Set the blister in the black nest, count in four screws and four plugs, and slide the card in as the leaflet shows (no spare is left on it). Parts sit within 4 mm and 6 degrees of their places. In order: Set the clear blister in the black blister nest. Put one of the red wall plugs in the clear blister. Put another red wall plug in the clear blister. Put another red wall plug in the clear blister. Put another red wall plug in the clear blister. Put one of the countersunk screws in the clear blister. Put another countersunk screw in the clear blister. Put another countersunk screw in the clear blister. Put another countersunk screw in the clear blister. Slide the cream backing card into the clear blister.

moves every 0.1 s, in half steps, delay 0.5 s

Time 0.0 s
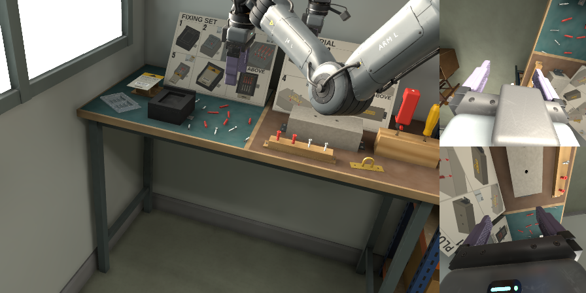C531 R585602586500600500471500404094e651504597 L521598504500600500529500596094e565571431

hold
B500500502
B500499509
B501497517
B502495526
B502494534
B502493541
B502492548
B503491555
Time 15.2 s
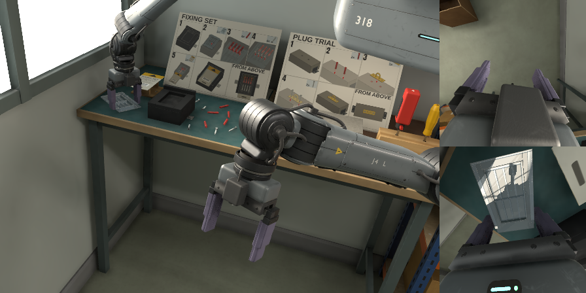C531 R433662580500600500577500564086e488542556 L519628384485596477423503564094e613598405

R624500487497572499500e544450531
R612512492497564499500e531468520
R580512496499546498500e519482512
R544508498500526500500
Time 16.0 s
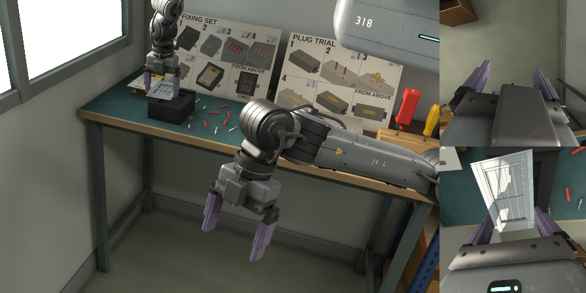C531 R469645573500600501597500476086e502506570 L519628384485596477423503564094e613598405

hold
hold
hold
hold
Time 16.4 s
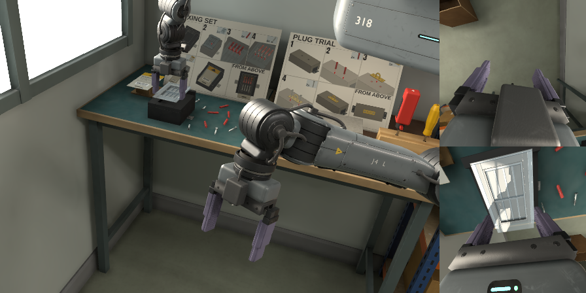C531 R472645573500600501596500471086e502506571 L519628384485596477423503564094e613598405

hold
R500512500506500498500
R500520500511500496500
R499518498512500498500
R500512500508500499500
R499506496504500499500
R496502491
R497502493494500502500
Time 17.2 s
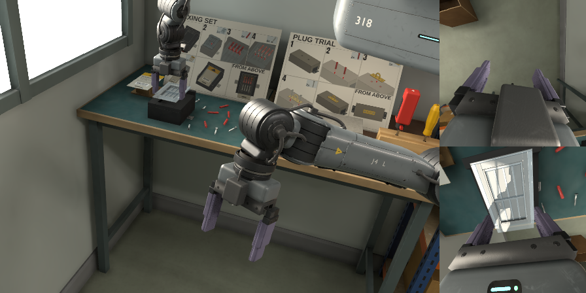C531 R472646573501600502596500471086e502507570 L519628384485596477423503564094e613598405

R500504500487500505500
R501506502489500504500
R501506504494500502500
R501506502496500501500
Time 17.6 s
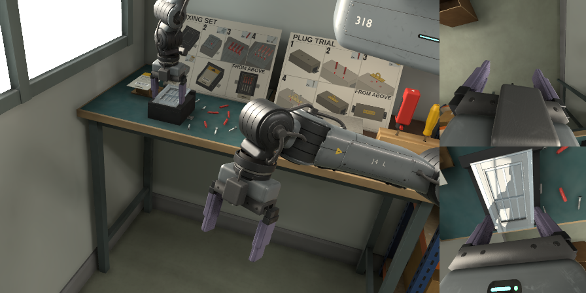C531 R471649572503600508596500471086e499510569 L519628384485596477423503563094e613598405

R501506502498500501508
R500504500
hold
hold
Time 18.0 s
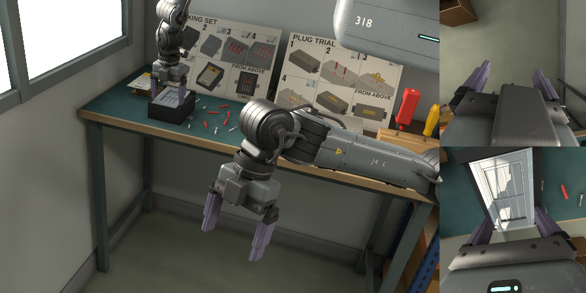C531 R471650572500600502596500471087e500510570 L519628384485596477423503564094e613598405

hold
hold
hold
hold
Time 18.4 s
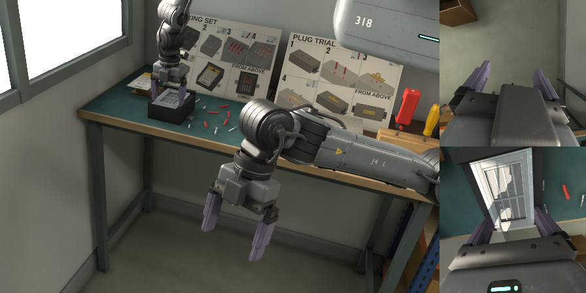C531 R471651572500600500596500471086e500510570 L519628384485596477423503564094e613598405

R500478500
R505460502500494500460
R526470518499464498460
R549490533499430498460
R562498541500414500500
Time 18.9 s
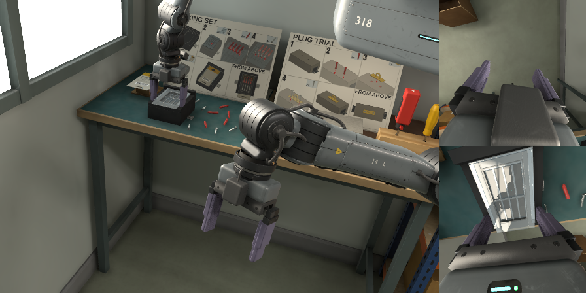C531 R471651572500600500596500471094e499511570 L519628384485596477423503564094e613598405

R568496543500408500460
R566496545500406500460
R566502545500404500465e497500497
R568510543500404500500e490514497
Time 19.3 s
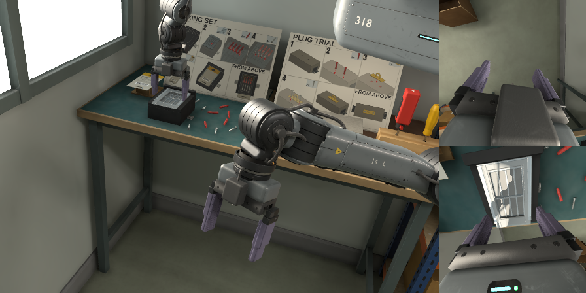C531 R474645573500600500599500483094e502505570 L518628384485596477423503564094e613598405

R565516542498406501500
R563524542500406500500
R561532541500404500500
R562534539500404500500
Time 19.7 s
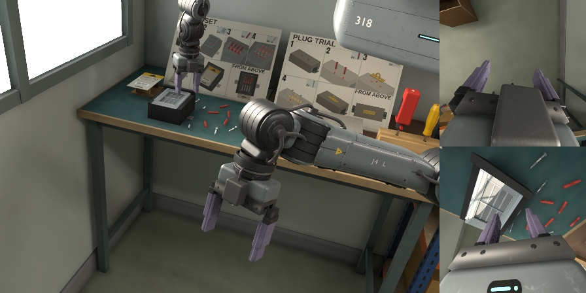C531 R490645584500600501581500558043e501502568 L519628384485596477423503563094e613598405

R560532539500406500500
R555530537500414500500
R547526534500424500500
R534518521500448500500
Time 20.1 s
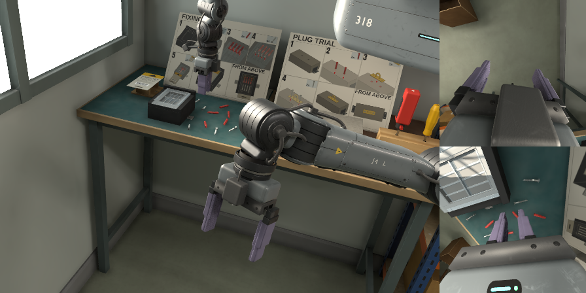C531 R504649594500600500521500598025e497511567 L519628384485596477423503564094e613598405

R519510512500472500500
R508504505500488500500
hold
hold
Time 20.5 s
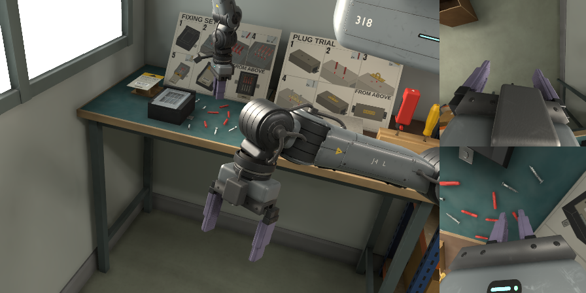C531 R517656602500600500454500589025e494527566 L519628384485596477423503564094e613598405

R500500500500500500500
hold
hold
R499522498
